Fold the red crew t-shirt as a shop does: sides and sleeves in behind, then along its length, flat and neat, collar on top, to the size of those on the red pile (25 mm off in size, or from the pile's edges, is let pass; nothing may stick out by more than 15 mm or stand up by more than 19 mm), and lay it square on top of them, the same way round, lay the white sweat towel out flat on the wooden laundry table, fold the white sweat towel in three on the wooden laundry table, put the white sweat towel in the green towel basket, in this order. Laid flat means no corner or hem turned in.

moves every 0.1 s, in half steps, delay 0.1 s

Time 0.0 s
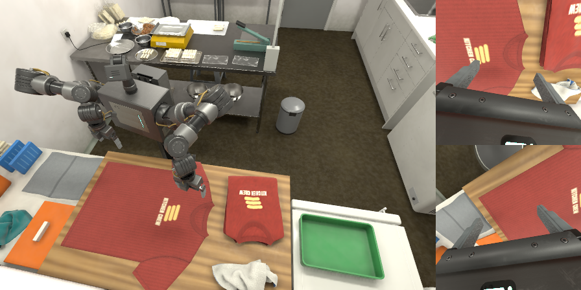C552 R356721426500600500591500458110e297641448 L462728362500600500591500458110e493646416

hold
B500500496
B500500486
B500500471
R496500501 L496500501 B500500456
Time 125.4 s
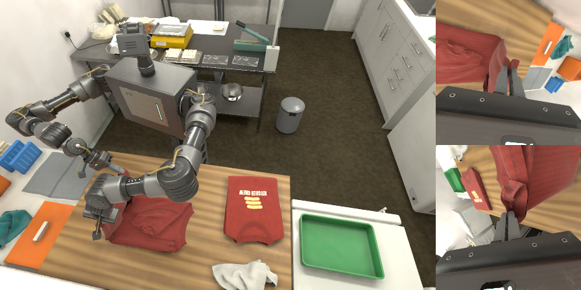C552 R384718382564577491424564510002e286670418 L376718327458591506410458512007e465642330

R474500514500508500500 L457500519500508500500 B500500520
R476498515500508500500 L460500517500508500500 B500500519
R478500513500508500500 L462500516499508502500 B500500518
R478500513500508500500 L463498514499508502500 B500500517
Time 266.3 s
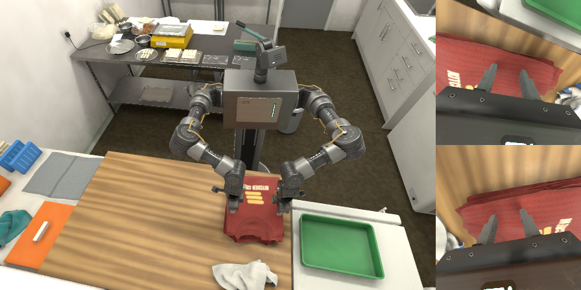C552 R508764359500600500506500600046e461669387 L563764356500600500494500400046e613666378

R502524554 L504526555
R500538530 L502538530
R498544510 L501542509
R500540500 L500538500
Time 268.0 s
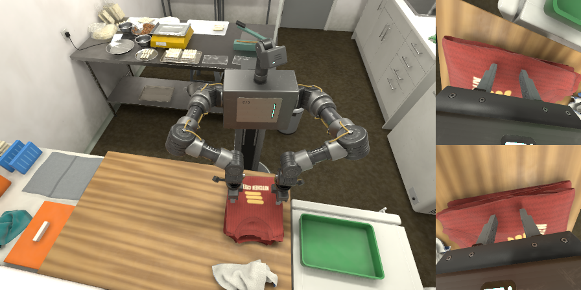C552 R509765373500600500506500600046e456669388 L564765369500600500494500400046e617666378

R505498574 L504498576
R506504577e506494500 L504504576
R506512572 L504512572
R504526553 L502526552
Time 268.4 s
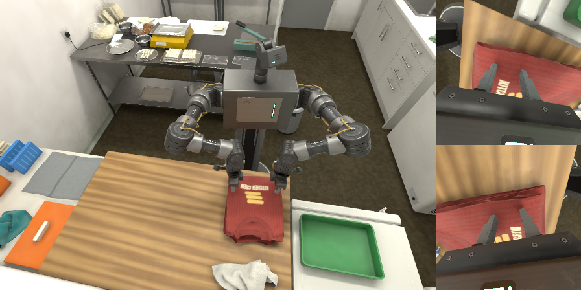C552 R510764387500600500506500600046e456668389 L565764384500600500494500400046e617664379

R504538529 L501538528
R501542509 L499542508
R500538500 L499538502
R500528500 L500528500
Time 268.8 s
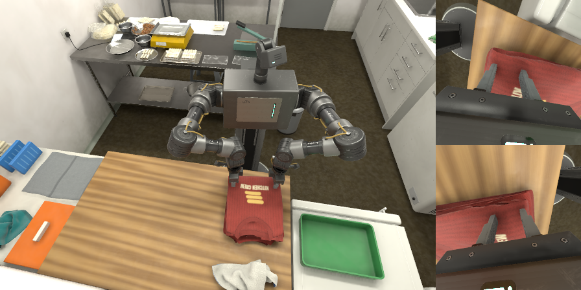C552 R511770395500600500506500600046e458673387 L565770391500600500494500400046e615669377

R501518503 L501518503
R499510502 L502510501
hold
hold
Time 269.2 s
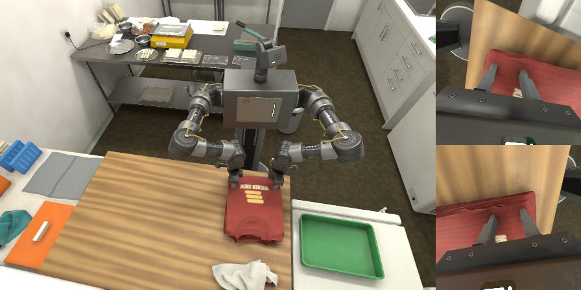C552 R511773395500600500506500600046e458676387 L565774392500600500494500400046e615672376

R500504500 L500504500
R500488500 L502486501
R500470500 L502468501e504468508
R500450500 L501450498e506450513
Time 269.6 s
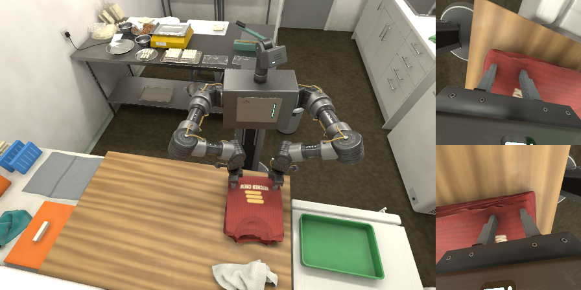C552 R511773395500600500506500600046e458675387 L565773392500600500494500400046e615672377

R500442500 L500442500
R499444502 L499444502
R499458502 L499458502
R500476500 L501476498
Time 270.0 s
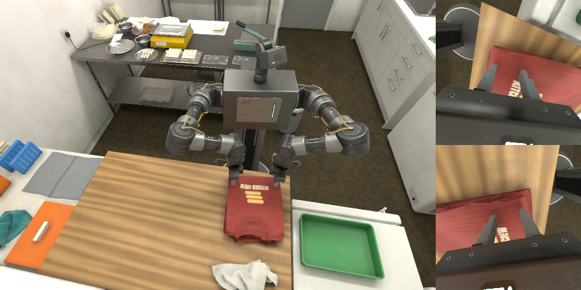C552 R511763395500600500506500600046e456667389 L565763392500600500494500400046e616662379

L501492498
hold
hold
hold
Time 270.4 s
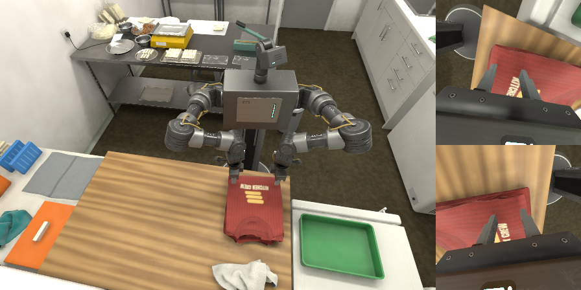C552 R511760395500600500506500600046e456664390 L565760391500600500494500400046e617660380

R501500492 L496500492
R500500481 L496500482
R503502467e506496500 L493500468
R504502459 L491500461
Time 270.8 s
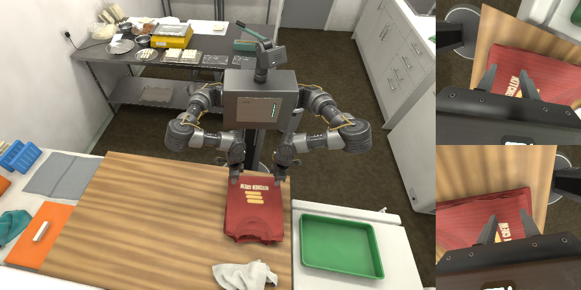C552 R511759393500600500506500600046e456664390 L565760390500600500494500400046e617660380

R504500455 L490500458
R503500456 L490500458
R502500465 L491500465
R503500475 L492500474
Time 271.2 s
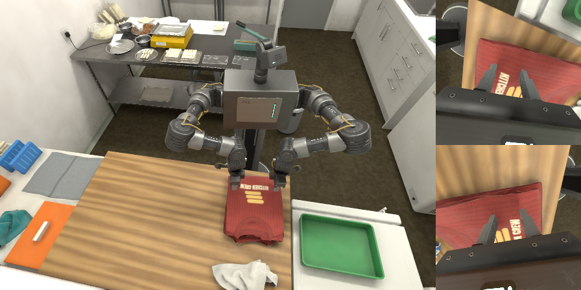C552 R512760385500600501506499600046e457664390 L563760382500600501494501400046e617661380

R500500487499502502500 L497500486
L499500496498500499500
R500500500
hold
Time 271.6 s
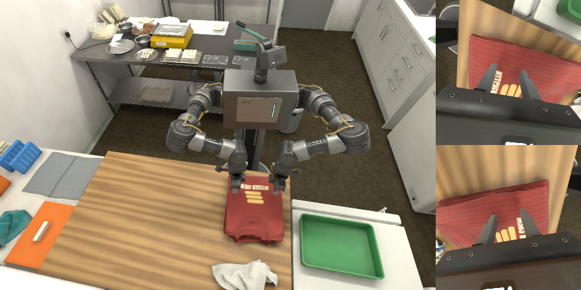C552 R512760381499600500507500600046e458665389 L562760378500600500494500400046e616661379

hold
R489506500499498497500 L513506500
R480514501 L524514498
R476524502 L530524498
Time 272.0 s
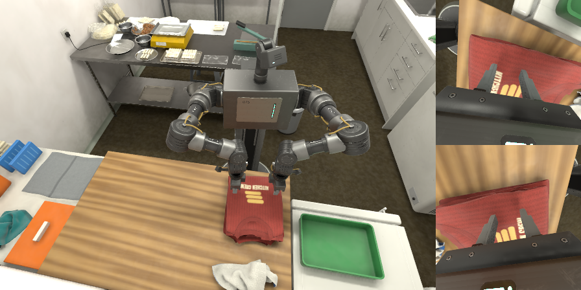C552 R511760381500600500506500600046e457665389 L562760378500600500494500400046e616661379

R478528501 L526530499
R485532501 L520534499e512518496
R491534501 L511534500
R496532501 L504532499
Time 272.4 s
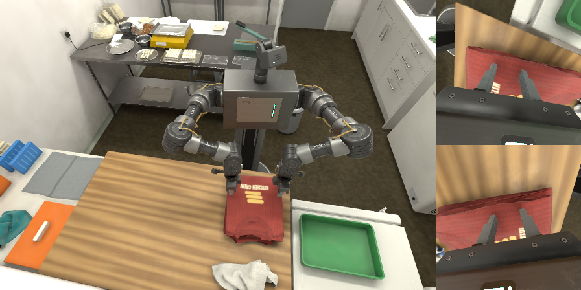C552 R507765381500600500506500600046e453669389 L568765378500600500494500400046e620665379

R498528499 L502528501
R500520500 L500520500
R500512500 L500512500
R500506500 L500506500
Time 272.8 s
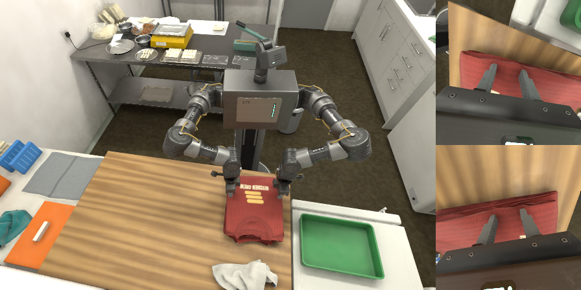C552 R507771381500600500506500600046e453674388 L568771378500600500494500400046e620669378

hold
hold
hold
R500504500 L500502500
R500508500 L500508500
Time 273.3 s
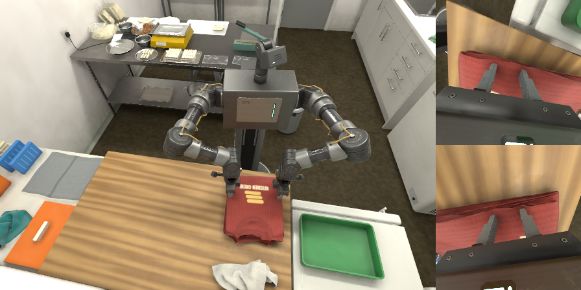C552 R507772381500600500506500600046e453674388 L568772378500600500494500400046e620670377

R500510500 L500512500
R500510500 L500512500
R500510500 L500510500
R500510500 L500510500
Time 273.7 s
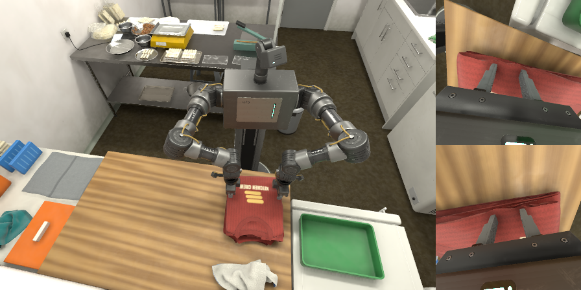C552 R507773382501600500506500600046e453675388 L568773378500600500494500400046e620671377

R498510499 L500512500
R498512499 L500512500
R498512499 L500514500
R498514499
hold
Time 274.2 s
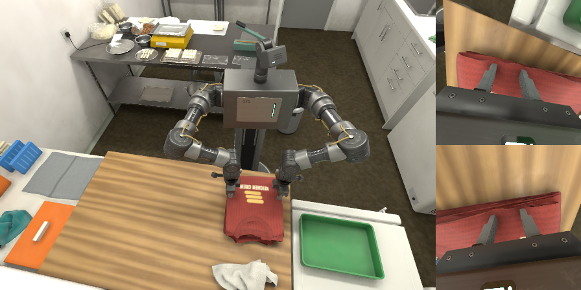C552 R507774382501600499506501600046e453676388 L568774378500600499494499400046e620672377

R498514499 L501514498
R498516499 L501516498
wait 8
R498494499501500503500 L500492500504500499500
R498472499503500503500 L501470498
R499456497 L501456498
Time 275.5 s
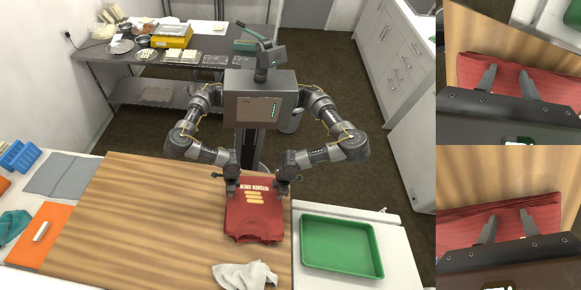C552 R507773382501600499506501600046e453676388 L568773378500600499494499400046e620671377

R500448500 L502450501
R501450504 L501452503
R499456502 L500458500
R499468497 L500470500
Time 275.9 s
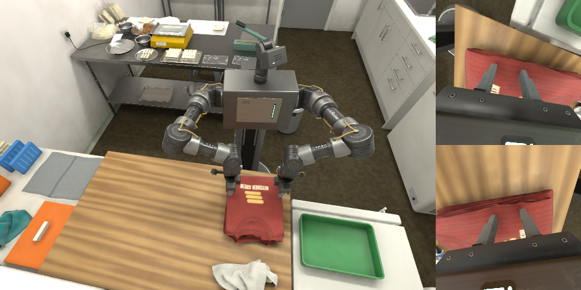C552 R507764382500600501506500600046e452669390 L568764378500600501494501400046e622665379

R499482497 L501480498
R500490500 L501490498
hold
hold
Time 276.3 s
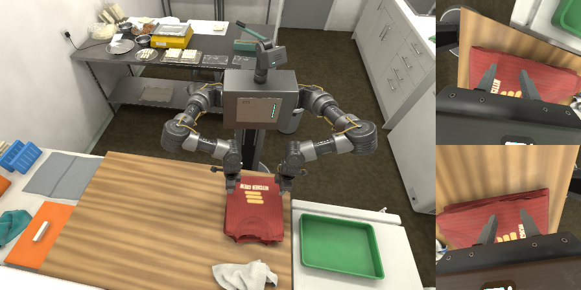C552 R506760381500600501506500600046e452666391 L568759377500600501494501400046e623662380

hold
hold
hold
hold
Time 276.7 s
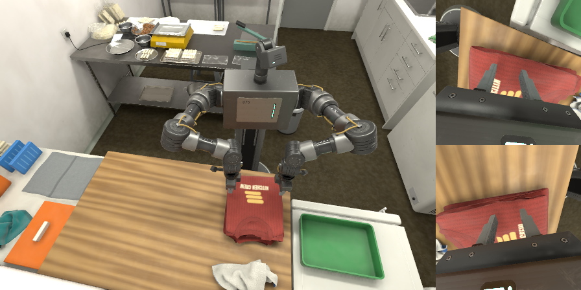C552 R506759381500600501506499600046e452666391 L568759377500600501494501400046e623661380

R511506504498502499500 L487506508
R525512507 L469512514e463502495
R542518509 L455518518498500499500
R550520509e550510484 L449520518
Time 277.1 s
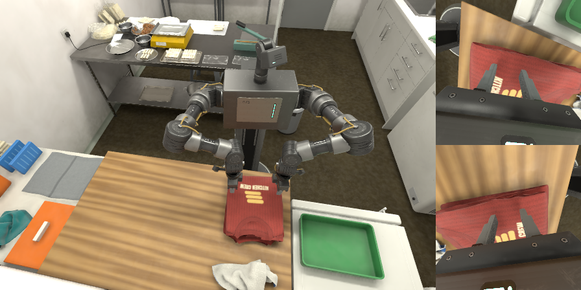C552 R510761382500600500507500600046e454667390 L565761379500600501494501400046e620662380

R547522511e548512485 L453522517500500500500
R539524510e543516488 L463524514
R525530507 L477530511
R513536505 L488538509
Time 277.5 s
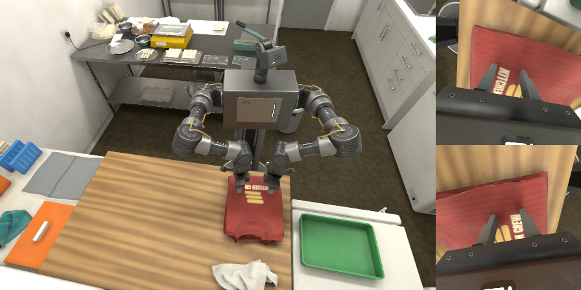C552 R518765384500600500507500600046e463669387 L556765382500600500494500400046e610665378

R503538503 L497538503
R500536500 L500536500
R500528500 L500526500
R500520500 L500520500
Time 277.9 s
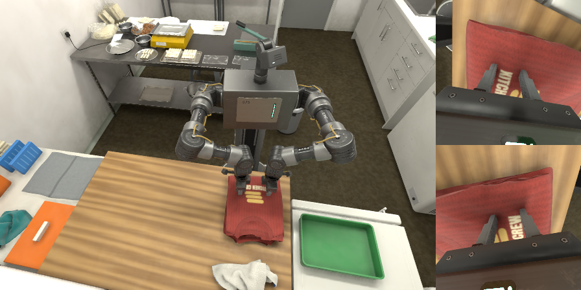C552 R519773385500600500507500600046e465675385 L555773383500600500494500400046e607671377

hold
hold
hold
R500506500 L500504500
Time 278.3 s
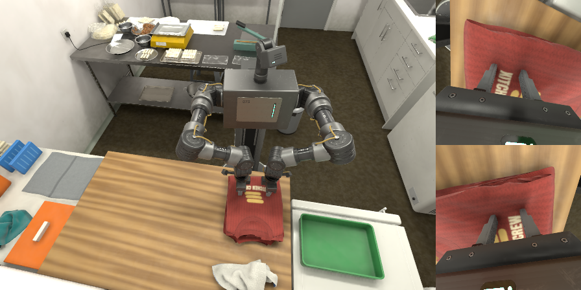C552 R519774385500600499507501600046e465676385 L555774383500600500494500400046e607672376

R500490500 L500488500
R500470500500500500515 L503470499500500500515
R496450501 L504450499
R491436501500500500537 L509436499500500500533
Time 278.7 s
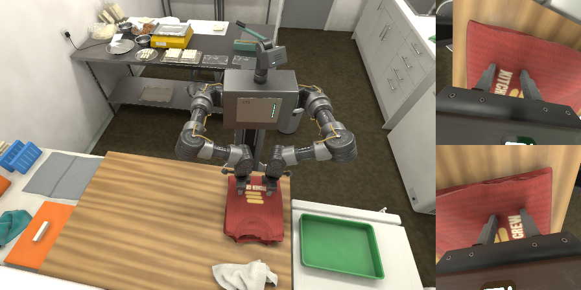C552 R519770384500600500507500600050e465675385 L556770382500600500494500400057e607670377

R481430500e474442518 L518428496e528442517
R472430496500500500533 L529430491500500500529e537442520
R465436492 L534438487
R464448489500500500513 L533448484501500498513
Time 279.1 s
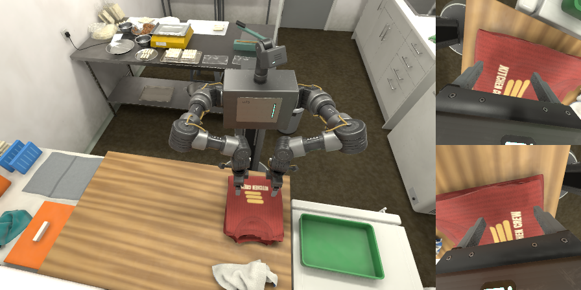C552 R515756384500600499507501600104e460664389 L560756381500600500494500400103e613660380

R469460487 L528458482
R475472487 L521470484
R484482490 L513482488
R492490493 L507492492
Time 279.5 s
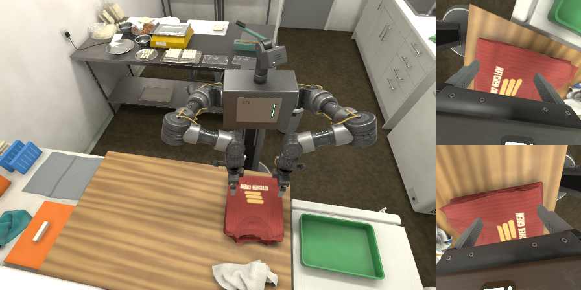C552 R509749382500600499507501600110e453658393 L565749378501600500494500400110e620654383

L504498495
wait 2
R500500500
hold
R499500496 L499500496
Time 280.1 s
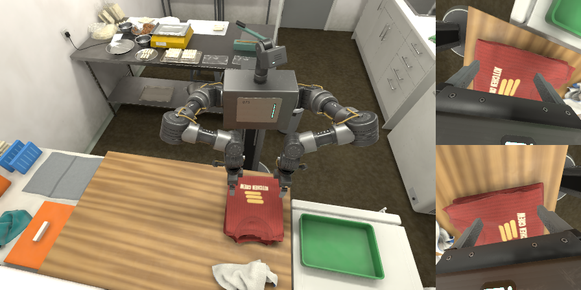C552 R508748381500600499507501600110e453657393 L565748377501600500494500400110e621653383

R498500487 L498498487
R497498473 L499498474499500502500
R497496461 L497498461
R498496453502498501500 L496498452
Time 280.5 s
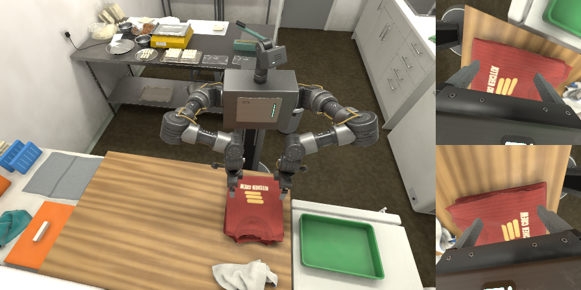C552 R508748377500600500507500600110e453658393 L565748374500600500494500400110e621653383

R498498448 L497498450
R497498454 L497498456
R498498465 L498498465
R499498478 L497496478499500502500e494498500
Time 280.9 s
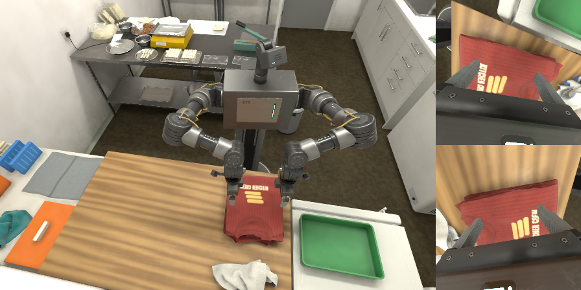C552 R508747368500600501506499600110e455658392 L565747365500600500494500400110e619654382

R499498491 Le497496501
hold
hold
hold
